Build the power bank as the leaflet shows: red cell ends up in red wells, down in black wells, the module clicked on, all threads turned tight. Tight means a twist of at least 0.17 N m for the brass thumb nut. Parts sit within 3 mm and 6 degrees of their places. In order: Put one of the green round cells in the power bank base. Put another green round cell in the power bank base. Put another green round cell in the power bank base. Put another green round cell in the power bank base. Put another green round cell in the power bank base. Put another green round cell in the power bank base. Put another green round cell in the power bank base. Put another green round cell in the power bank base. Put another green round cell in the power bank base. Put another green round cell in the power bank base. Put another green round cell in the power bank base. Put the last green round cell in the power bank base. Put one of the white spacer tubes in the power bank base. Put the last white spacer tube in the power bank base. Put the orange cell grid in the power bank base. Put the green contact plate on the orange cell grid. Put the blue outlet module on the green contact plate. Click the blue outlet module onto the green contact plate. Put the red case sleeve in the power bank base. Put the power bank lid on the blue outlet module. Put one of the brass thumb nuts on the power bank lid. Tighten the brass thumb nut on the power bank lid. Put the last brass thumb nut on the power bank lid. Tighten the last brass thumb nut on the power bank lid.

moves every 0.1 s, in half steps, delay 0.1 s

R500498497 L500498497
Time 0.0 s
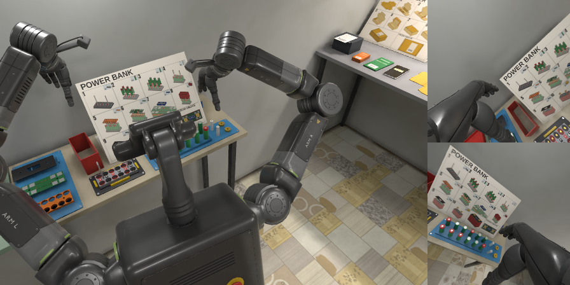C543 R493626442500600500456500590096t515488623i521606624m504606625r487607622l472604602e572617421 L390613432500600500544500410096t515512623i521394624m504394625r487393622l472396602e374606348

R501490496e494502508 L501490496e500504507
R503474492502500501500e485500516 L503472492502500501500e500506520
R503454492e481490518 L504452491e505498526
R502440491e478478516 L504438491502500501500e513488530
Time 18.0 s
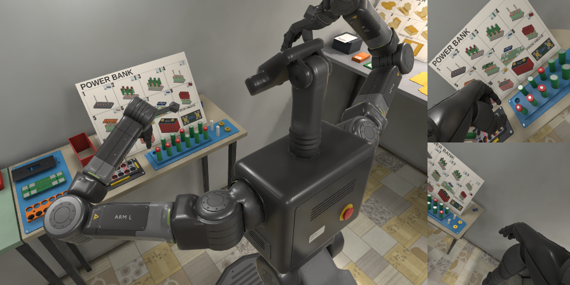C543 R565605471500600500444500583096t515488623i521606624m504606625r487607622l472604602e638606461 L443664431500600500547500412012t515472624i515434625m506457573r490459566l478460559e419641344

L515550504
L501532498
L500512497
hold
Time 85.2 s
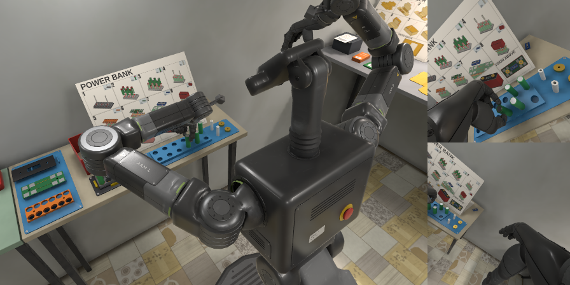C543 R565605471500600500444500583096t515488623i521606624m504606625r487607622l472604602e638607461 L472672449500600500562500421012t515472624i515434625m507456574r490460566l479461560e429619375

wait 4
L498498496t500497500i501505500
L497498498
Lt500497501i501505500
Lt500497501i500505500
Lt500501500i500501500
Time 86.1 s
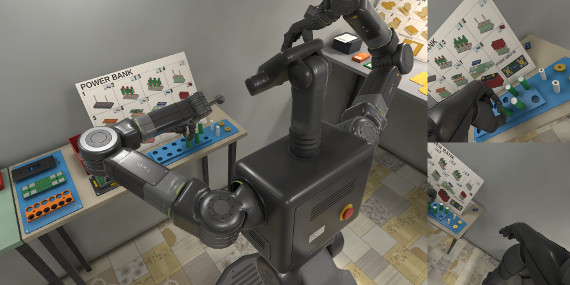C543 R565605471500600500444500583096t515488623i521606624m504606625r487607622l472604602e638607461 L471672449500600500562500421008t515470624i516438626m507456574r490460566l479461560e429619375

Lt501495498i501506498m500500499r500500499l500499499
Lt501489496i502511496m500500497r500500497l501500497
Lt501486495i502513495
Lt501487496m500500497r500500497l501499497
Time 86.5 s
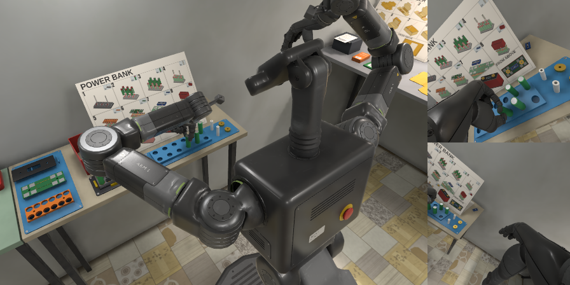C543 R565605471500600500444500583096t515488623i521606624m504606625r487607622l472604602e638607461 L471672449500600500562500421006t515469624i516441625m507456573r490460564l479461558e429619375

Lt501486496m500500497r500500497l501500497
Li502512496m500500497r500500497
Lm500500497r500500497l500500498
L500496497
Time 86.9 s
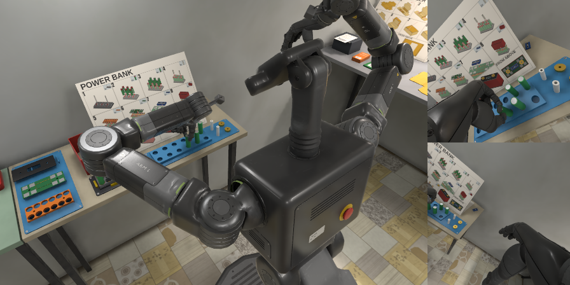C543 R565605471500600500444500583096t515488623i521606624m504606625r487607622l472604602e638607461 L471672449500600500562500421005t515468624i516441625m507456569r490460561l480461555e429619375

Lt502487496m500500497r500499497l500499498
L500480497
L500458497e504476498
L500428497m500500497r499499498l500499499e506458495
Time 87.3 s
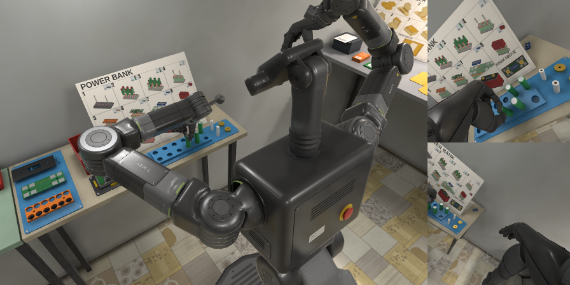C543 R565605471500600500444500583096t515488623i521606624m504606625r487607622l472604602e638607461 L471670449500600500562500421005t515468624i516440625m507456566r490459558l479460552e429617374

L500404497e509450494
L481404488e496458475
L445424473m500499499r500498499l500499499e479472444
L408450459
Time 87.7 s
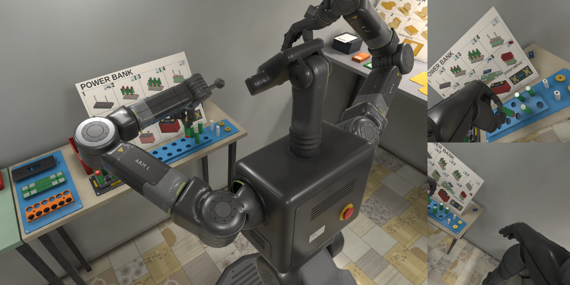C543 R565605471500600500444500583096t515488623i521606624m504606625r487607622l472604602e638607461 L469654448500600500562500421005t515468624i516441625m507456563r490459556l479459552e429609369

L390472450
L385490446
L381494445e470522400
L383494447e478520403
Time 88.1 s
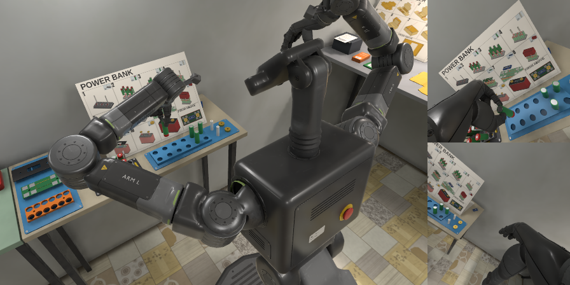C543 R565605470500600500444500583096t515488623i521606624m504606625r487607622l472604602e638607461 L448649439500600500562500421006t515468624i516440625m507455563r490457556l478458551e421612350

L384494448e485522411
L393506452e491522423
L408520459e494526435
L442542471e496524455
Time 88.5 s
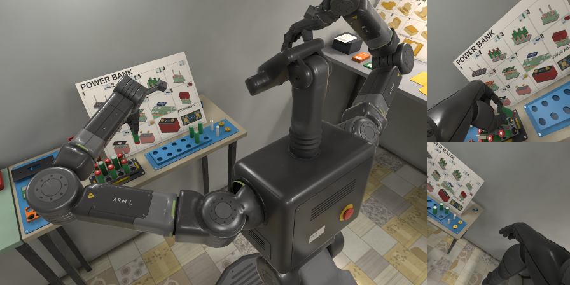C543 R565604470500600500444500583096t515488623i521606624m504606625r487607622l472604602e638606460 L425649430500600500562500421006t515468624i516441625m507455563r490457556l478458551e419617334

L472566484e496530475
L495572496
L501572498
L503552500
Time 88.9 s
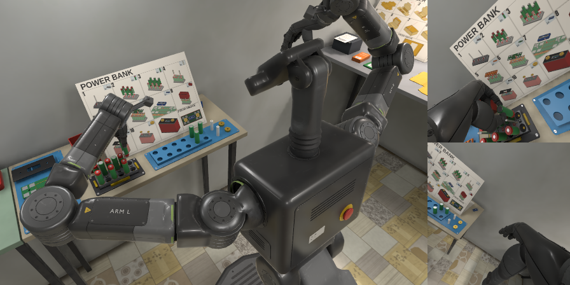C543 R565605470500600500444500583096t515488623i521606624m504606625r487607622l472604602e638607461 L420662427500600500562500421006t515468624i516441625m507455563r490457556l478458551e418622330

hold
L501504498
Lt503487496
hold
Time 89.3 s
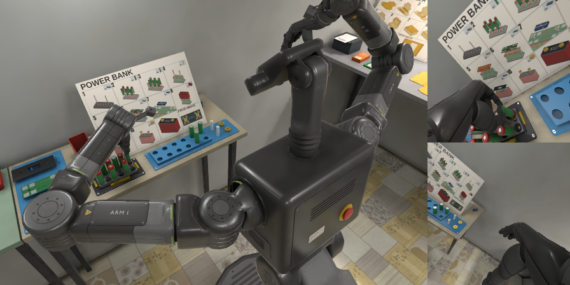C543 R565604470500600500444500583096t515488623i521606624m504606625r487607622l472604602e638607461 L420667427500600500562500421006t515468624i516441625m507455563r490457556l478458551e418624330

hold
hold
hold
L503496500
hold
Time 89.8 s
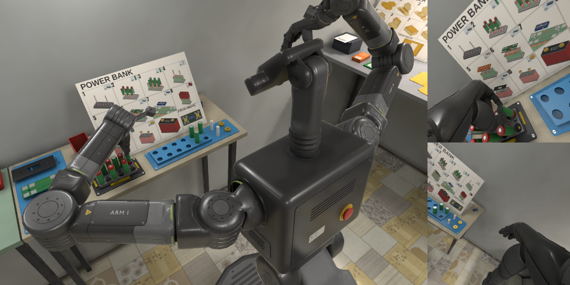C543 R565605470500600500444500583096t515488623i521606624m504606625r487607622l472604602e638607461 L420667427500600500562500421006t516468624i516441625m507455563r490457556l478458551e418624330

hold
L501498498
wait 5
L501500498
L500502497
L500506497
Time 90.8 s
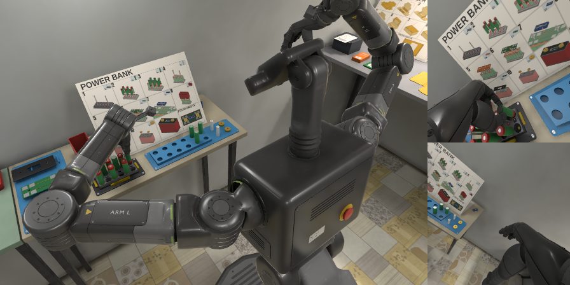C543 R565605470500600500444500583096t515488623i521606624m504606625r487607622l472604602e638607461 L420668427500600500562500421006t516468624i516441625m507455563r490457556l478458551e418624330

L500508497
L501510498
L501510498
L501508498
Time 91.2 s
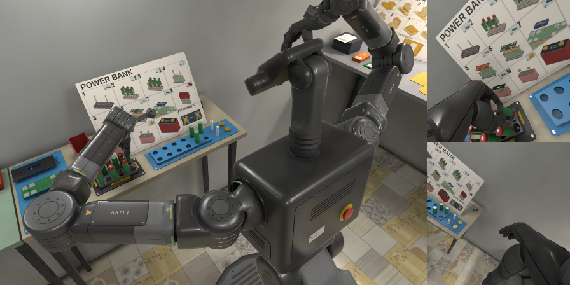C543 R565605470500600500444500583096t515488623i521606624m504606625r487607622l472604602e638607461 L420670427500600500562500421006t516468624i516441625m507455563r490457556l478458551e418625330

L501506498
L501504498
hold
hold
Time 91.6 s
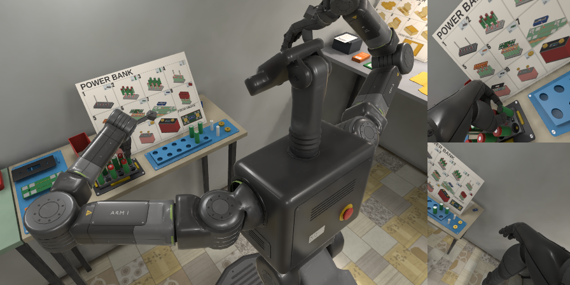C543 R565605470500600500444500583096t515488623i521606624m504606625r487607622l472604602e638607461 L420671427500600500562500421006t516468624i516441625m507455563r490457556l478458551e418625330

Lt501490497i501509497
Lt500497499i500503499
Lt500501500i500499500
L500496497t500501500i500499500
L500480497t500502500i500498500
L501460498t500501500i500499500
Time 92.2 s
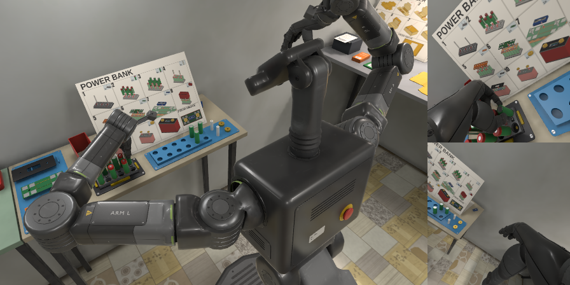C543 R565605470500600500444500583096t515488623i521606624m504606625r487607622l472604602e638607461 L420670427500600500562500421009t515470624i516438625m507455563r490457556l478458551e418625330

L501438498
L509430502t500502500i500497500m500501503r500501502l500501502e502468507
L538440516500510500500t500501500i499496500m500502504r500501504l500501503e502472524
L575466534500520500500m500501508r500503505l501502506e502480544
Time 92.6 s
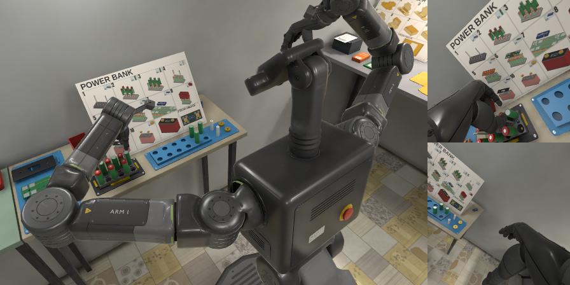C543 R565605470500600500444500583096t515488623i521606624m504606625r487607622l472604602e638607461 L422658428500600500560500420011t515472624i516436625m507456565r490458558l478459552e418620332

L601492546500524500500t500501500r500501506l500501504e503488560
L608504549500524500500r500500504l500500503e505488566
L611512549500524500500m499500502r500499503l500500502e509490574
L610514550500522500500m499500502r500500502
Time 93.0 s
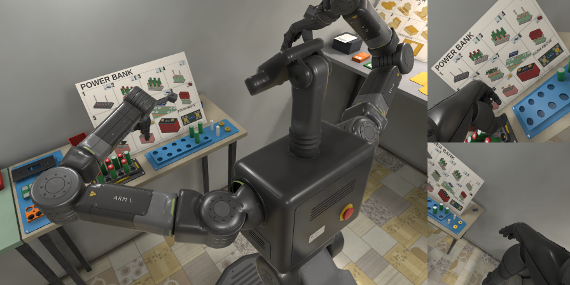C543 R565605470500600500444500583096t515488623i521606624m504606625r487607622l472604602e638607461 L443659438500600500546500411013t515473624i515434625m507456571r490459563l478460557e419618345

L610514550500522500500r500500502
L610514550501524498500m500500502l500500501
L608512549501524498500m500500502r500501501e526496582
L608514546501522498500r500501501
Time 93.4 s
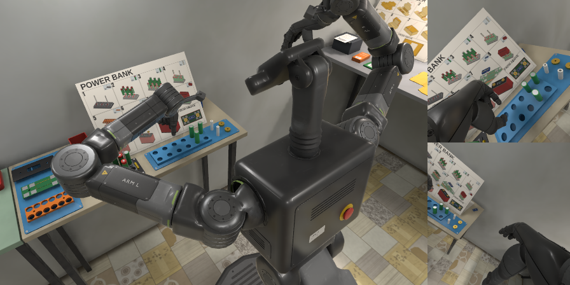C543 R565605471500600500444500583096t515488623i521606624m504606625r487607622l472604602e638607461 L465662448500600500531500405013t515473624i515434625m506457574r490459565l478460558e424618362

L593522540502518501500
L573534533500516500500l501501501
L541544518
L515546504
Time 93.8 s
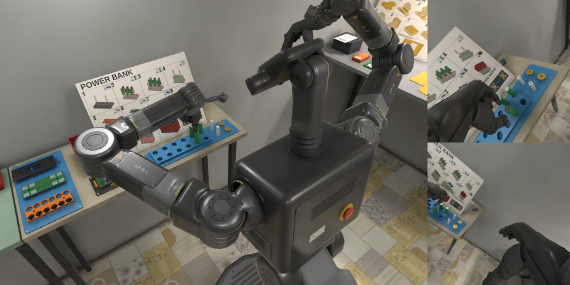C543 R565605471500600500444500583096t515488623i521606624m504606625r487607622l472604602e638607461 L480668455500600499521499402013t515473624i515434625m506457574r490460566l479461559e429620374

L501532496503500500500
hold
hold
hold
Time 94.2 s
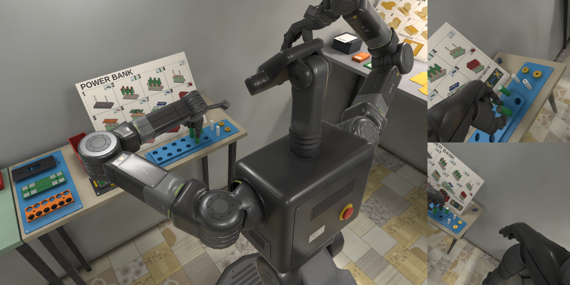C543 R565605470500600500444500583096t515488623i521606624m504606625r487607622l472604602e638606461 L480673455500600500521500402013t515473624i515434625m506457574r490460566l479461560e429623374

L498498499
hold
hold
hold
hold
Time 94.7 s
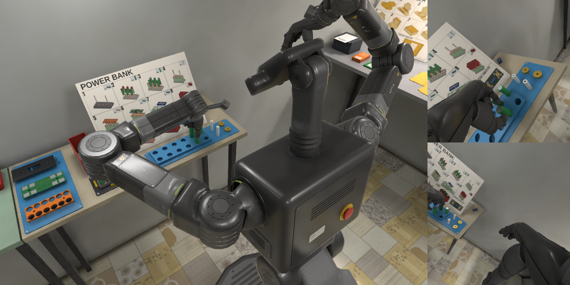C543 R565605471500600500444500583096t515488623i521606624m504606625r487607622l472604602e638607461 L480673455500600500521500402013t515473624i515434625m506457574r490460566l479461560e429623374

hold
hold
L498498496
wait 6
Lt500497501i500505500
hold
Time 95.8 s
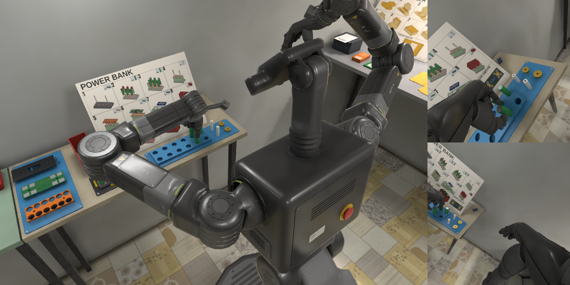C543 R565605471500600500444500583096t515488623i521606624m504606625r487607622l472604602e638607461 L480673455500600500521500402012t515472624i515434625m506457574r490460566l479461560e428623374

Lt500496500i500505500
Lt500495500i501505500
Lt500495500i501505500
Lt500497499i500504499
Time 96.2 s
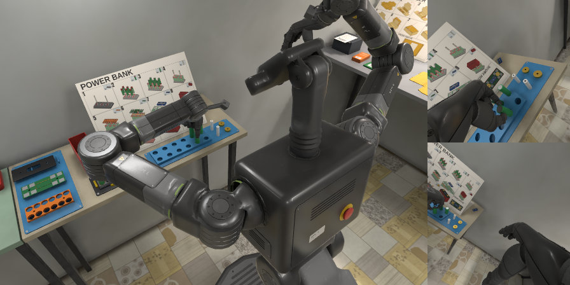C543 R565605471500600500444500583096t515488623i521606624m504606625r487607622l472604602e638607461 L480673455500600500521500402006t515469625i516439626m506457574r490460566l479461560e429623374

Lt501492497i501508497m500500498r500499498l500500498
Lt501486495i502513495m500500497r500500497
Lt501485495i502513495l501500497
Li502514495m500500497r500500497
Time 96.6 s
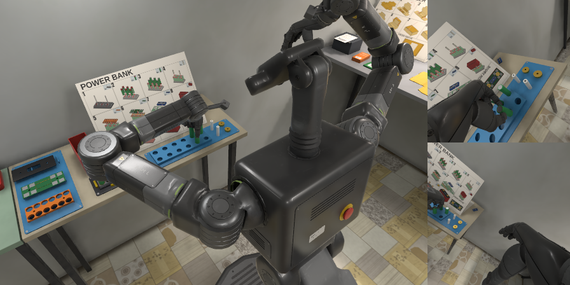C543 R565605471500600500444500583096t515488623i521606624m504606625r487607622l472604602e638607461 L480673455500600500521500402005t515468624i516440625m506456572r490460564l479461557e428623374

Lm500500497r500500497l501499497
Lm500500497r500500497
Lm500500497r500500497l500500498
L500496500m500500497r500500497l500500498
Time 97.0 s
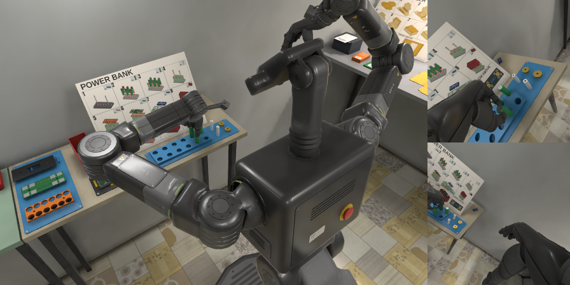C543 R565605471500600500444500583096t515488623i521606624m504606625r487607622l472604602e638607461 L480673455500600500521500402005t515468624i516440625m506456569r490460560l479460554e428623374

L501480498
L500456497m500500497r500499498l500499498e504474501
L500428497e505454496
L500406497
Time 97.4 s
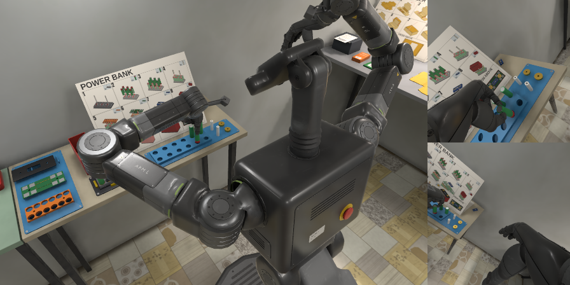C543 R565605471500600500444500583096t515488623i521606624m504606625r487607622l472604602e638607461 L480666455500600500521500402005t515468624i516440625m506456565r491459558l479460552e429618374

L479404484t502486496m500499498r499499499l500499499
L444424461
L407452437
L388476426m500500499r500499499e457510388
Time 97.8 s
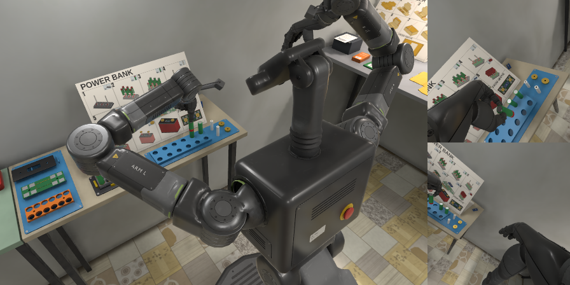C543 R565605471500600500444500583096t515488623i521606624m504606625r487607622l472604602e638606461 L470650449500600501521501402006t515468624i516440625m506455564r490459557l478459551e425613363

L383492422e463518382
L382498421e471524378
L385498421e482524384
L383496422
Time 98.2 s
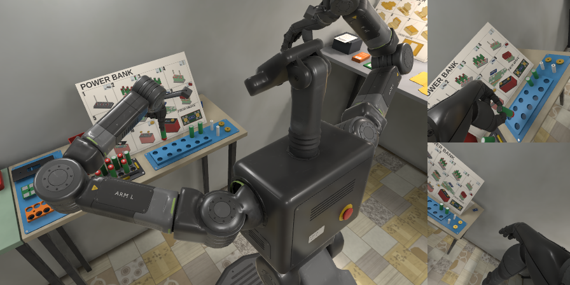C543 R565604470500600500444500583096t515488623i521606624m504606625r487607622l472604602e638607461 L447650434500600501521501402006t515468624i516440625m506455563r490458556l478459551e419617339

L382496421
L381492423
L391500428
L409516441
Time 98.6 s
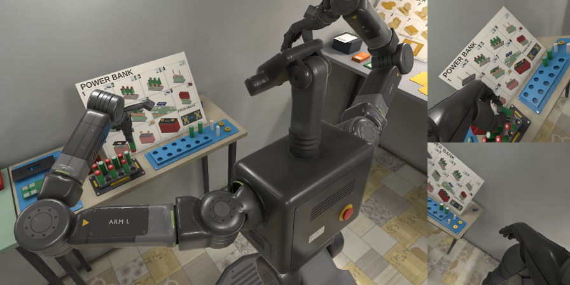C543 R565604470500600500444500583096t515488623i521606624m504606625r487607622l472604602e638607461 L424649419500600501521501402006t515468624i516440625m506455563r490458556l478459551e419622320

L438542459
L470564480
L492574494e504514485
L500572500e503508490
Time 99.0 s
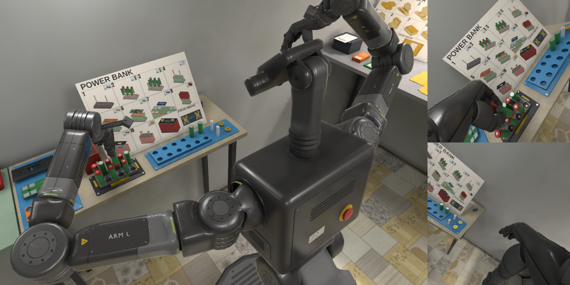C543 R565604470500600500444500583096t515488623i521606624m504606625r487607622l472604602e638607461 L415661414500600500521500402006t515468624i516440625m506455563r490458556l478459551e420627313

L503552500e502506494
L503526500
hold
hold
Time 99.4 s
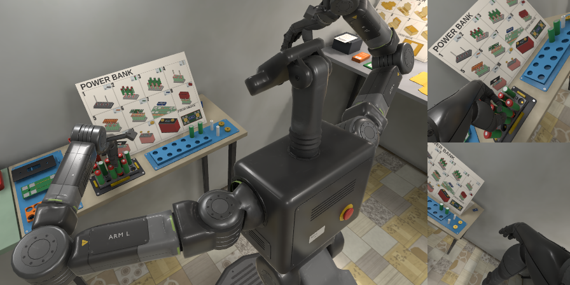C543 R565605470500600500444500583096t515488623i521606624m504606625r487607622l472604602e638606461 L415668414500600500521500402006t515468624i516440625m506455563r490458556l478459551e421628312

hold
hold
hold
L503496500
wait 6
L503500500t503485496r500499499
L502502501
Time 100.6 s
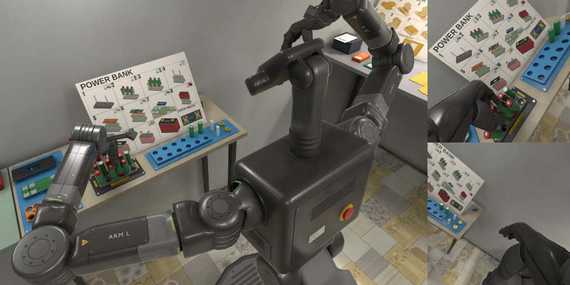C543 R565605470500600500444500583096t515488623i521606624m504606625r487607622l472604602e638606461 L416668414500600500521501402006t515468624i516440625m506455563r490458556l478459551e421627312

L502506501
L500508500
L501510498
L501510498
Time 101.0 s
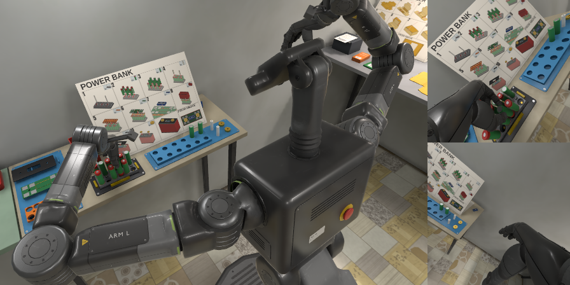C543 R565604470500600500444500583096t515488623i521606624m504606625r487607622l472604602e638606461 L416669415500600501521501402005t516468624i516440625m506455563r490457556l478459551e421628312

L502512497
L501498498
hold
hold
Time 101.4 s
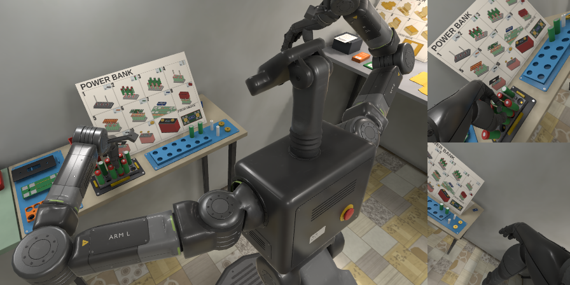C543 R565605470500600500444500583096t515488623i521606624m504606625r487607622l472604602e638607461 L416669415500600500521501402005t516468624i516440625m506455563r490457556l478459551e421628313

hold
hold
hold
L502490497
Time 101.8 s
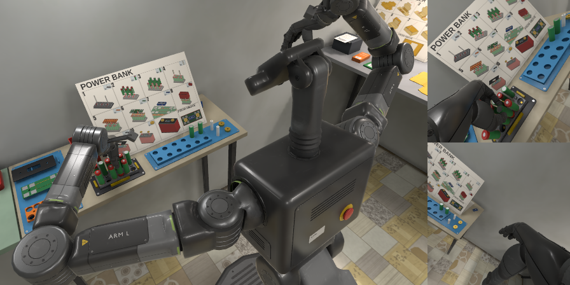C543 R565604470500600500444500583096t515488623i521606624m504606625r487607622l472604602e638606461 L416669415500600500521500402005t516468624i516440625m506455563r490457556l478459551e421628313

L502486497
hold
L501492498
hold
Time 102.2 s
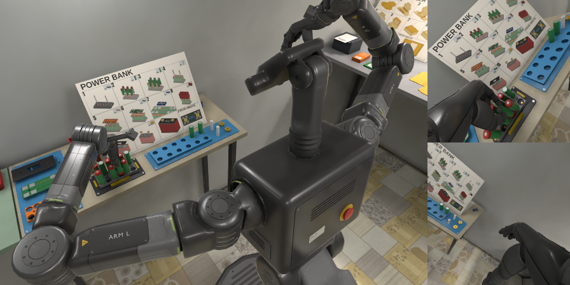C543 R565604470500600500444500583096t515488623i521606624m504606625r487607622l472604602e638606461 L416668414500600500521501402005t516468624i516440625m506455563r490457556l478459551e421628312

hold
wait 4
L500500500
L500504500
L500508500
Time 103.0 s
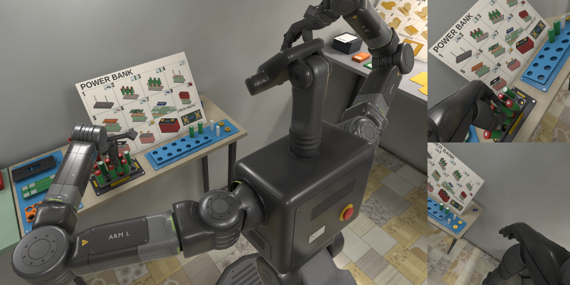C543 R565604470500600500444500583096t515488623i521606624m504606625r487607622l472604602e638606461 L416668414500600500521501402005t516468624i516440625m506455563r490457556l478459551e421628312

L500510500
L500510500t500485495
L501510498
L501508498
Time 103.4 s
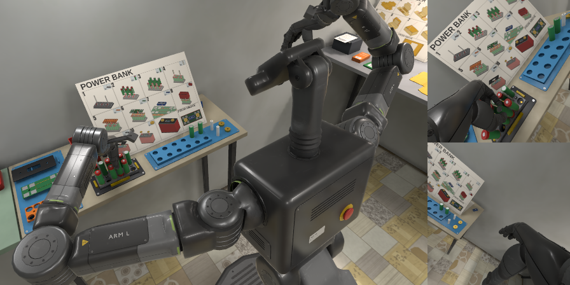C543 R565605470500600500444500583096t515488623i521606624m504606625r487607622l472604602e638606461 L415670415500600500521500402005t515468624i516440625m506455563r490457556l478459551e421628312

L501506498
L501504498
hold
Lt502486496
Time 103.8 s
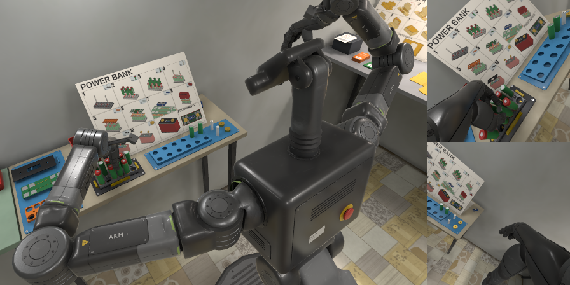C543 R565604470500600500444500583096t515488623i521606624m504606625r487607622l472604602e638606461 L416672414500600501521501402005t515468624i516440625m506455563r490457556l478459551e421629312

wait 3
Lt502489497i502510497
Lt501496499i501503499
Lt500501500i500499500
L500496500t500501500
L500480500t500502500i499499500
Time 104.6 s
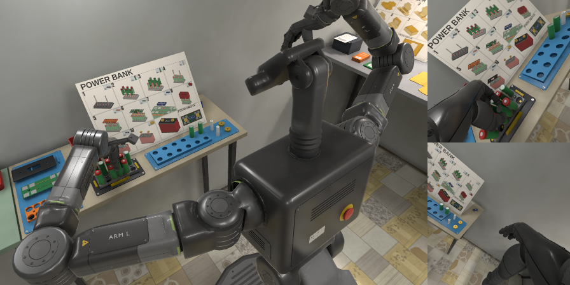C543 R565605470500600500444500583096t515488623i521606624m504606625r487607622l472604602e638606461 L416672414500600500521501402008t515470624i516439625m506455563r490457556l478459551e421629312

L500460500t500502500i499498500
L501436498
L509428504t500502500i500498500m500500502r500501502l500501501
L539440532500504500500i500497500m500501505r500502504l500501503
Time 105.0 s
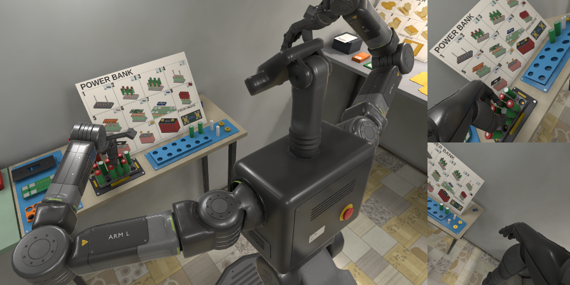C543 R565605470500600500444500583096t515488623i521606624m504606625r487607622l472604602e638606461 L415663414500600501521501402011t515472625i515437625m506455563r490457556l478459551e420627313

L573466560498506499500m500503506l500501503e487480568
L597490581498508499500m500501506r500501506l501501505e487480588
L605506589499506502500i500499500m500499504l500501503e489484597
L608512589500508500500m500499504r500500504l500500503e497488608
